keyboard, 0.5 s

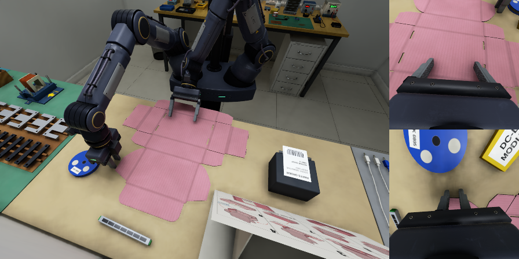R -269 542 306, 0 100 0, 15 0 99, 22. L -41 536 526, -18 64 -74, -97 0 24, 100. Base. Camera 554, 2 76 64, 100 -2 0

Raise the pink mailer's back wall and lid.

R> d3 r3 w1 k8 e3 j1 x1
